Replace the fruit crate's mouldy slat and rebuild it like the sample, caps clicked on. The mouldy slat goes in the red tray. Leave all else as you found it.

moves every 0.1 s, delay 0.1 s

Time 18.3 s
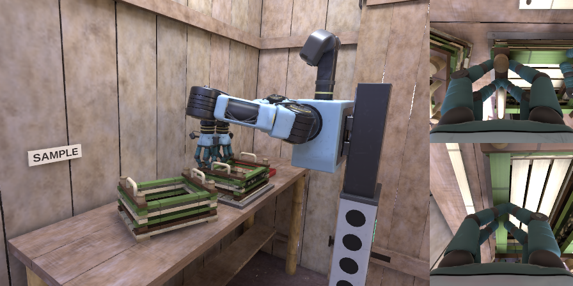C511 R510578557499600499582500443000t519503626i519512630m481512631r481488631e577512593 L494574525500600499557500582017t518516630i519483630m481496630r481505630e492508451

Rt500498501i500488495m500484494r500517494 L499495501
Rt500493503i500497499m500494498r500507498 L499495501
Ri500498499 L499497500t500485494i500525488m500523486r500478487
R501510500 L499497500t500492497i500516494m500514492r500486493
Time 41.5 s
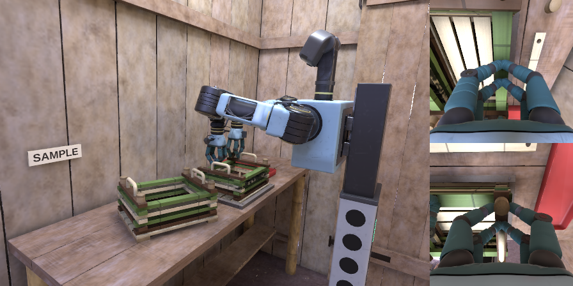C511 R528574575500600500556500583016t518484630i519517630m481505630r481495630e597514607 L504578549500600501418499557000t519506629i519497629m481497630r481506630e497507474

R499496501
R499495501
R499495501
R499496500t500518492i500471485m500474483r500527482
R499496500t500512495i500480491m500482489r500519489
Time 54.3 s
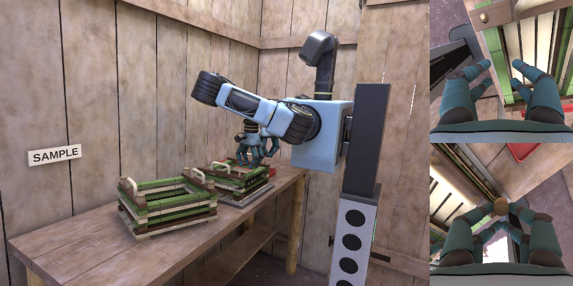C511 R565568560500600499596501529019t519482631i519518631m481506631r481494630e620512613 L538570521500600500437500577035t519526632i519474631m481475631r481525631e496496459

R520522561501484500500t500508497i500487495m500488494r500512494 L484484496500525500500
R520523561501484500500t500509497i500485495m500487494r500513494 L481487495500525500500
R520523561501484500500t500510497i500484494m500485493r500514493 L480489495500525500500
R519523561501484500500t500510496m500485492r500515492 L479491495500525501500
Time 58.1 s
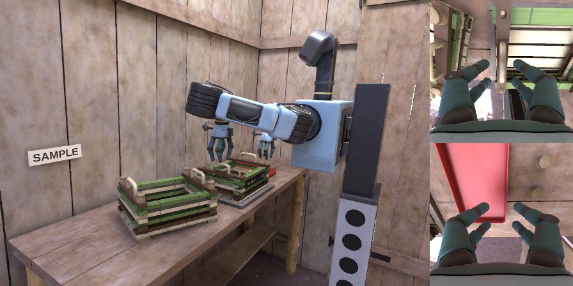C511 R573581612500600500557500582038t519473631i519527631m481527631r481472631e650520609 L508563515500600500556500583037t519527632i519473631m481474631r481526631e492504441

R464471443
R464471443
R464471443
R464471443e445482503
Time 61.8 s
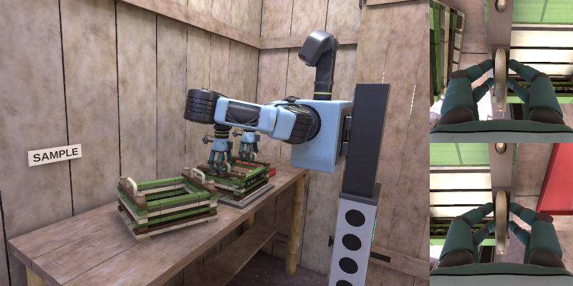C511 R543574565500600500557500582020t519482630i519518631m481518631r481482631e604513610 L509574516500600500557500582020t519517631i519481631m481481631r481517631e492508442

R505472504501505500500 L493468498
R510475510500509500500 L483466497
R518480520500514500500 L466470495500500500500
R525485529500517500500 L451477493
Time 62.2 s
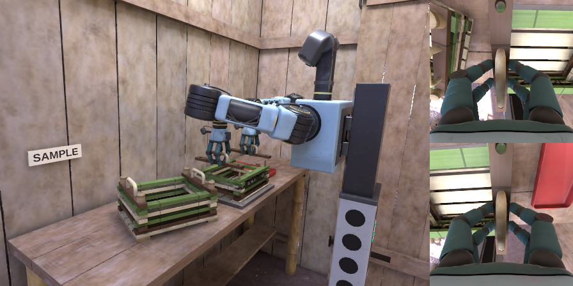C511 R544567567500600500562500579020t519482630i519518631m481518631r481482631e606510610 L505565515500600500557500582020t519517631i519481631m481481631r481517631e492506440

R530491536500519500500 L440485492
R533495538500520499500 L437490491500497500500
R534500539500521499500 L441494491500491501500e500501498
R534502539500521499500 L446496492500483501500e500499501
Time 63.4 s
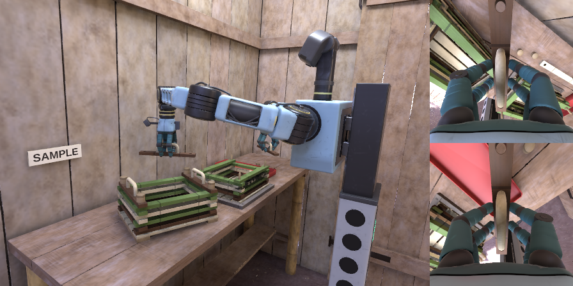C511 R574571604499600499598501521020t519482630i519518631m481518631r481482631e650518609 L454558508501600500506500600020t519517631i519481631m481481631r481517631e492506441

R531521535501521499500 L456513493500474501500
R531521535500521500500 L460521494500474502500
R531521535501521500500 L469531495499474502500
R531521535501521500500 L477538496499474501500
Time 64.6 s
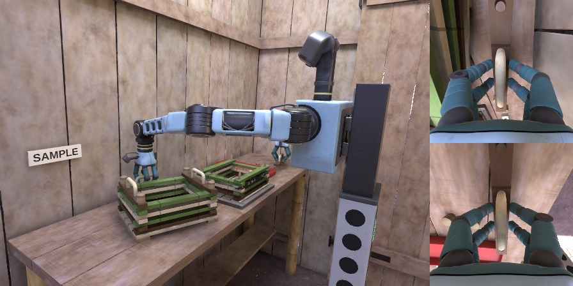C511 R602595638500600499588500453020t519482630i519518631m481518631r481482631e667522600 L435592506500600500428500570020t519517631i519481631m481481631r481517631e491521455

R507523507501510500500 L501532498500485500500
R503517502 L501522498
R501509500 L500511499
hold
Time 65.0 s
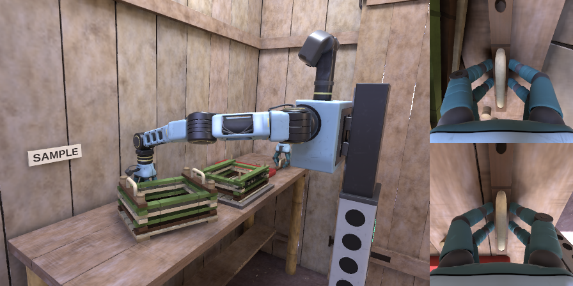C511 R605603641500600500582500443020t519482630i519518631m481518631r481482631e666522601 L435603506500600500418500557020t519517631i519481631m481481631r481517631e491527458

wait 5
R500499498
hold
R500499498
hold
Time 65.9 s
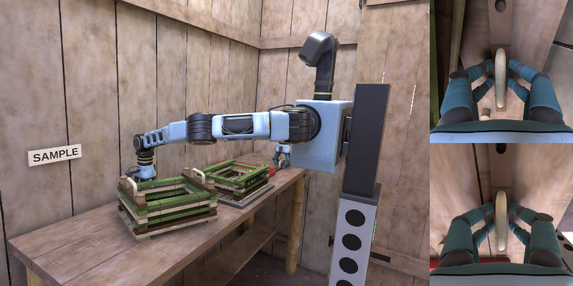C511 R605603641500600500582500443020t519482630i519518631m481518631r481482631e665522601 L435603506500600500418500557020t519517631i519481631m481481631r481517631e492528458

hold
R500499499t500507498i500488496m500488496r500512496 L501500499t500492497i500513495m500514495r500488495
R500500499t500501500i500501500m500499500r500499500 L501501499t500499500i500499500m500499500r500499500
Rt500498500i500502500m500502500r500498500 Lt500502500i500498500m500498500r500502500
R500498499t500496500i500504500m500504500r500496500 L501499498t500504500i500496500m500496500r500504500
R500491499t500493500i500506500m500508500r500493500 L501492498t500510500i500492500m500492500r500509500
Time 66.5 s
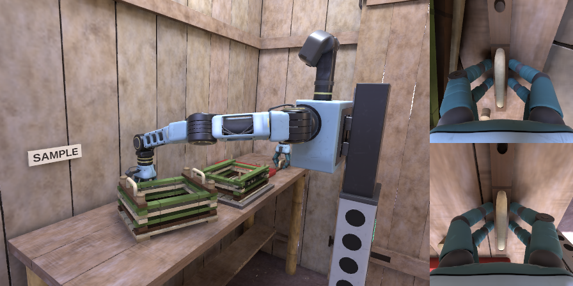C511 R605603641500600500582500443024t519480631i519521631m481520631r481480631e665522601 L435603506500600500418500557024t519519631i519478631m481479631r481519631e492528459

R500482499t500493500i500506500m500508500r500493500 L501482498t500510500m500492500r500510500
R500468498t500496500m500505500r500495500 L501463499t500506500i500497500m500496500r500506500
R499457497r500498500 L501447499t500501500r500502500
R495451494 L501435499
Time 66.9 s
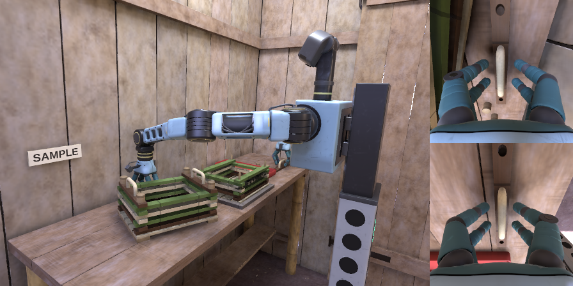C511 R604597641500600500582500443037t519473631i519527631m481527631r481473631e666522600 L435597506500600500418500557040t519528631i519472631m481472631r481528631e491525457

R490452490 L501430498
R483457484 L501428498
R477462478 L501427499
R469470471 L501426499
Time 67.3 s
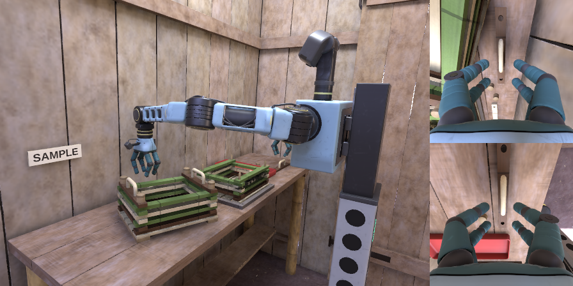C511 R600581636500600500582500443037t519473631i519527631m481528631r481473631e667521600 L435571506500600500418500557039t519527631i519472631m481472631r481528631e491513453

R463477465 L501427499
R458483461 L504433499
R455487459 L510443500
R454488458 L524459503500500500500
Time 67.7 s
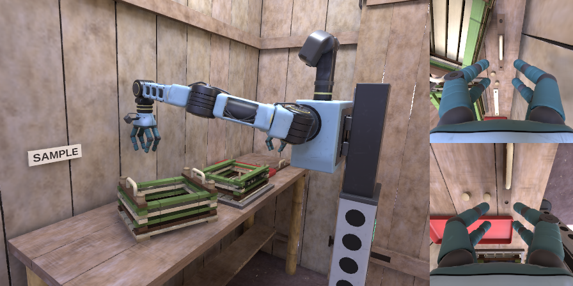C511 R589575626500600500582500443037t519473631i519527631m481528631r481473631e663521603 L435551506500600500418500557039t519527631i519472631m481472631r481528631e492506455

R454489457 L538473506
R454489457 L554486508e502487469
R454489457 L564494510
R454489458 L571499511
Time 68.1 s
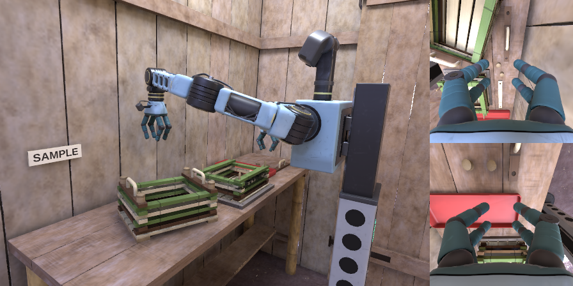C511 R573571613500600500582500443037t519473631i519527631m481528631r481473631e652520609 L447542508499600500418499557039t519527631i519472631m481472631r481528631e493500449

R454489458e449490512 L573500513
R454490458e445488509 L574501513
R454490458 L574500513
R455490458 L574501512e503493498
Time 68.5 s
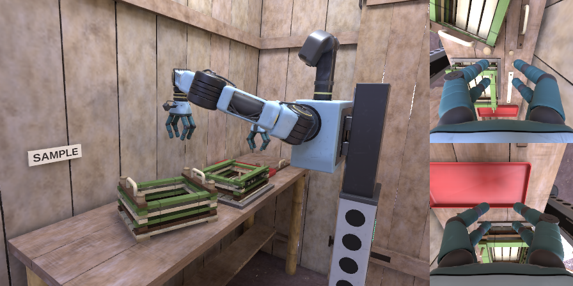C511 R556568597500600500582500443037t519473631i519527631m481528631r481473631e631517613 L473542514498600500418499557039t519527631i519472631m481472631r481528631e495498440

R454491458 L575500513
R454492457 L575502513
R454494457 L574504513
R454495457 L572512512
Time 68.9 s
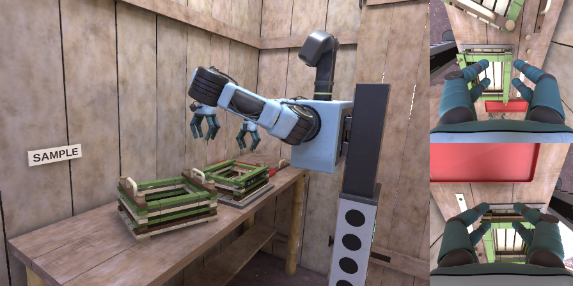C511 R543565585501600500582500443037t519473631i519527631m481528631r481473631e617514613 L494542518498600500418499557039t519527631i519472631m481472631r481528631e496495441

R453497457 L570520512
R453498457 L568529512
R453499457 L567534511
R454501457 L566537511e503499535
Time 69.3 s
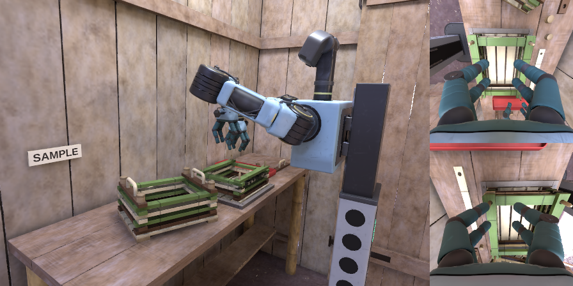C511 R528564572501600500582499443037t519473631i519527631m481528631r481473631e598513607 L516548522498600500418499557039t519527631i519472631m481472631r481528631e496493447

R454503458500500501500 L564538511e505499539
R458508461 L560540510
R463513467 L554541509
R473518476 L540541506
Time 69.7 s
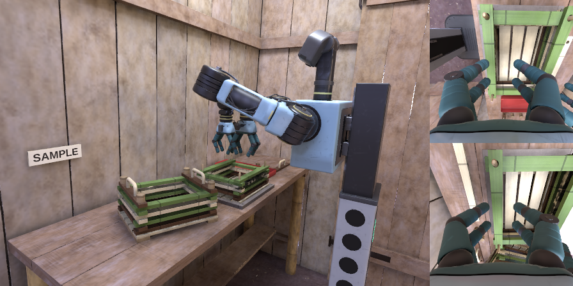C511 R513566558501600500582499443037t519473631i519527631m481528631r481473631e581513597 L536561526499600500418499557039t519527631i519472631m481472631r481528631e498492460

R483520485 L526537504
R492516492 L514526501
L507514500
hold
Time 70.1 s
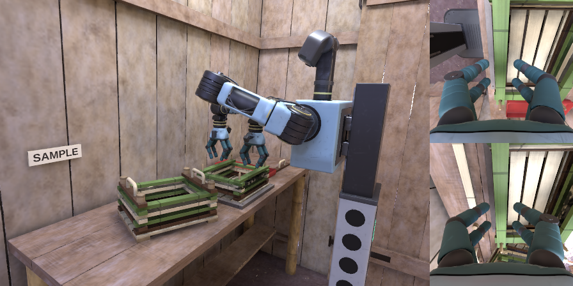C511 R507571553501600500582499443037t519473631i519527631m481528631r481473631e574515590 L544572527499600500418500557039t519527631i519472631m481472631r481528631e499495470

hold
R501500500
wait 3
R501500500
R502500501
hold
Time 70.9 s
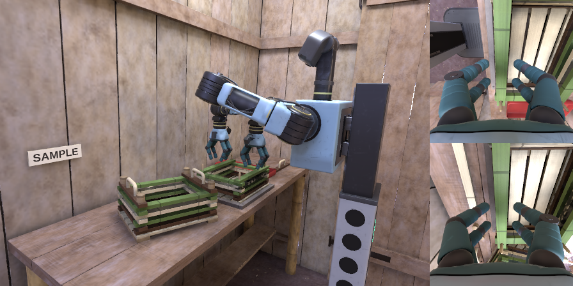C511 R507572553500600500582500443037t519473631i519527631m481528631r481473631e574516590 L544572527500600500418500557039t519527631i519472631m481472631r481528631e499496470

hold
hold
hold
R500504499 L500509499
R500510498 L500518499
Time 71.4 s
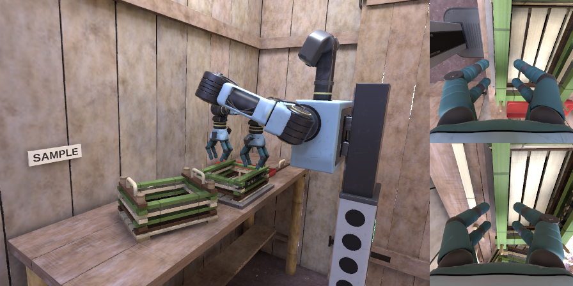C511 R507572553500600500582500443037t519473631i519527631m481528631r481473631e574516591 L544572527500600500418500557039t519527631i519472631m481472631r481528631e499496470

R500517498500499500500 L500524499
R500521499 L500522500
R500519499 L500515500
R501515500t500504500i500495500m500495500r500505500 L501508500t500495500i500505500m500506500r500494500
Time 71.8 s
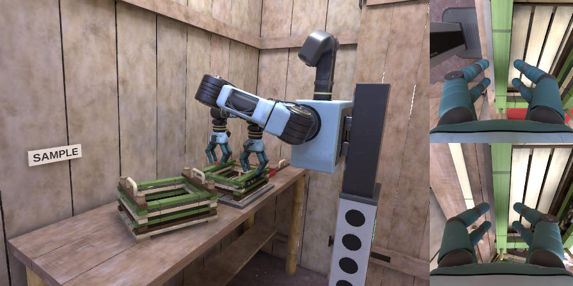C511 R507577553500600500582500443037t519473631i519527631m481528631r481473631e574518590 L544579527500600500418500557039t519527631i519472631m481472631r481528631e498499471

R501509499
Rt500504500m500495500r500505500 L501502499t500494500i500505500m500506500r500494500
Rt500504500i500495500m500495500r500505500 Lt500494500i500505500m500506500r500494500
R501500500t500504500i500495500m500495500r500505500 Lt500494500i500505500m500506500r500494500
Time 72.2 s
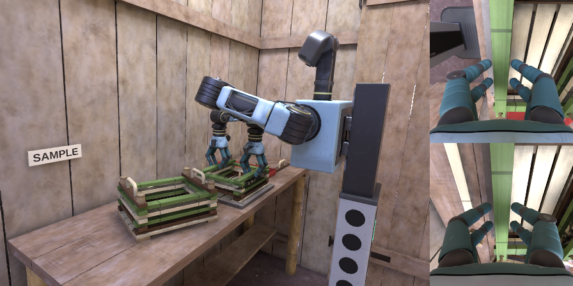C511 R507581553500600500583500444029t519477631i519523631m481523631r481477631e573520590 L544581528500600500418500557029t519522631i519477631m481477631r481522631e498500472

R501500500t500504500m500495500r500505500 Lt500494500i500505500m500506500r500494500
Rt500504500i500501500m500495500r500501500 Lt500498499i500502499m500503499r500498499
Rt500503499i500495498m500494498r500506498 Lt500493497i500511496m500512495r500489496
R501498499t500508497i500485495m500485494r500515494 L501498500t500487495i500520492m500521491r500480492
R501490499t500514494i500476490m500477489r500523490 L501489500t500483493i500525489m500526488r500475489
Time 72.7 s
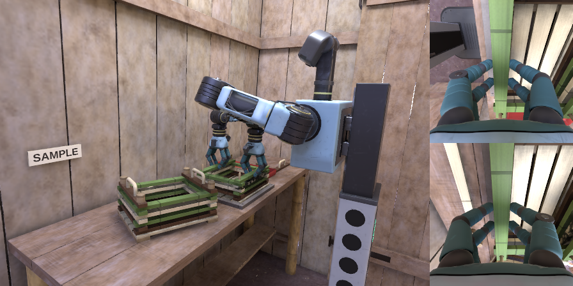C511 R507581553500600500583500444022t519481631i519520631m481519631r481481631e574520590 L544581527500600500418500557021t519518631i519480631m481481631r481518631e498500472

R501479499t500515494i500476490m500476489r500524489 L501478500
R501469500 L501469499
R502464500 L500464498t500485494r500477489
R505464502 L496462494
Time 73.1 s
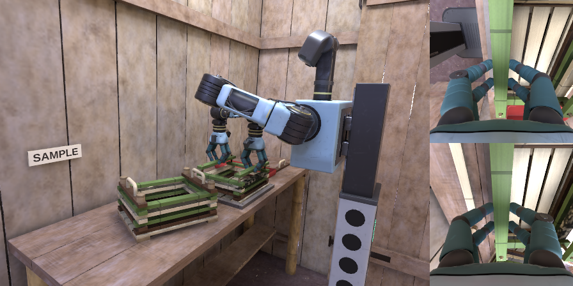C511 R507574553500600500583500444020t519482630i519518631m481518631r481482631e574518590 L544574527500600500418500557020t519517631i519481631m481481631r481517631e498498471

R509468504 L490463487
R518474510 L479468474
R527479514 L470475460e491495442
R536485519 L462482450
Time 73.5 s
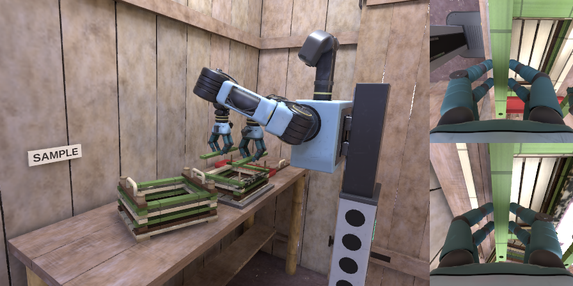C511 R510564555500600500583500444020t519482630i519518631m481518631r481482631e576513592 L539563523500600501418500557020t519517631i519481631m481481631r481517631e498494463

R542490523 L459487444
R546494525 L458491441
R547497526 L457493441
R548500526 L457495440
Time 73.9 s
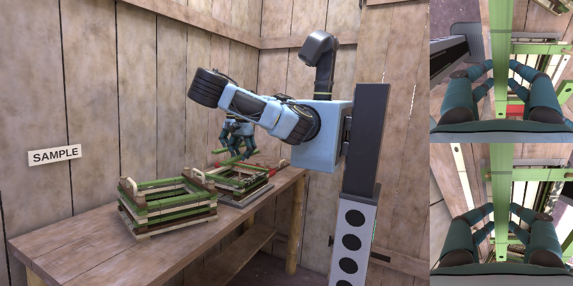C511 R523561562499600500583501444020t519482630i519518631m481518631r481482631e587512601 L526558505500600501418500557020t519517631i519481631m481481631r481517631e496496438

R548503527 L458496439
R548506527 L459498438
R548509526 L460499438
R547512526e551505513 L461499437
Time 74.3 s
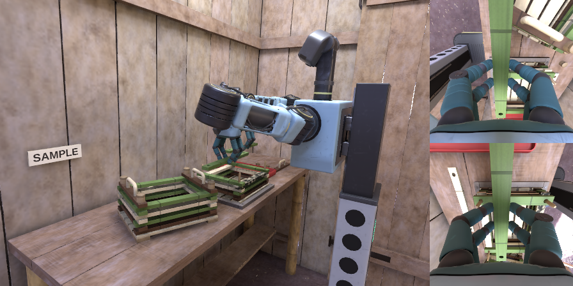C511 R538562571499600500583501444020t519482630i519518631m481518631r481482631e602513609 L512557485501600502418500557020t519517631i519481631m481481631r481517631e502506412

R546515525 L462500437
R545517525 L463500436
R545519525 L463501435e543536467
R544521525 L464501435
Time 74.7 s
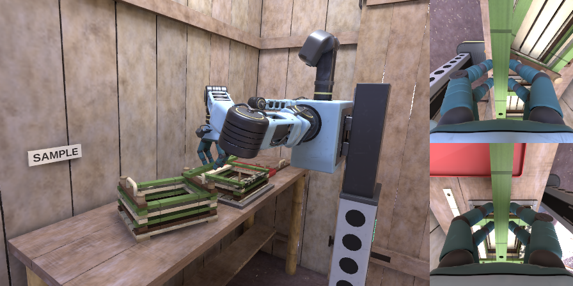C511 R553567580499600500583501444020t519482630i519518631m481518631r481482631e619515613 L499557465501600502418500557020t519517631i519481631m481481631r481517631e516519394

R544521524 L464501435
R544522524 L465501435e532516484
R544522524 L465501435e529504486
R544522524 L466502436e527495487
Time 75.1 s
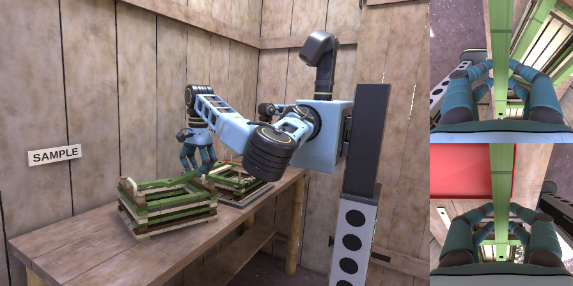C511 R566574588499600500583500444020t519482630i519518631m481518631r481482631e637519613 L488557444501600502418500557020t519517631i519481631m481481631r481517631e528528386

R543521524 L467504438e520488491
R543521524 L470511445e519485491
R543521524 L475519454e514488494
R543521524 L482531465
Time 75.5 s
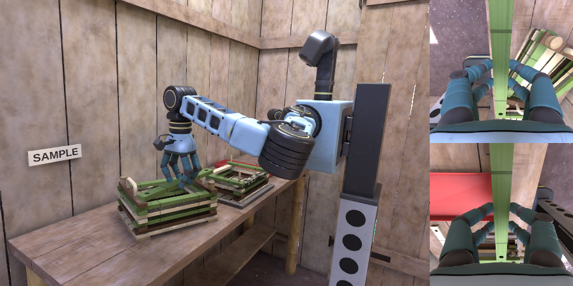C511 R580581596500600500583500444020t519482630i519518631m481518631r481482631e654521607 L477559425501600501418500557020t519517631i519481631m481481631r481517631e536526383

R543522523 L487542475
R542523523 L494555485
R541525523 L499564492
R537527521 L503570497e504501499
